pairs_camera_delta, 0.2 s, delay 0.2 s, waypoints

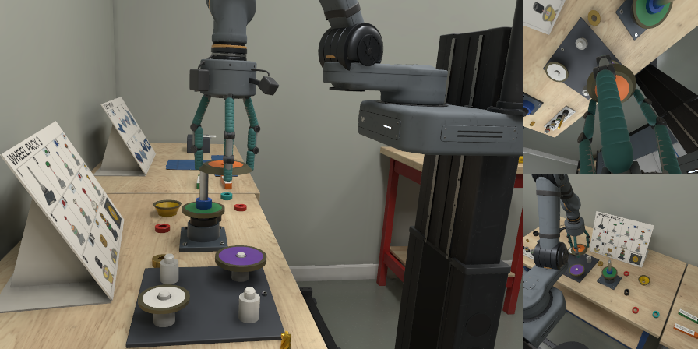R -68 -11 812, -5 97 23, -15 -23 96, 98. Base. Camera 403, 4 -97 -23

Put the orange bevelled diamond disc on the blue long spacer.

position x=-34 y=-30 z=+84 rotation rx=+0.2 ry=+0.1 rz=-0.3 grip=-13 | base forward=+0 left=+1 turn_left=+0.0
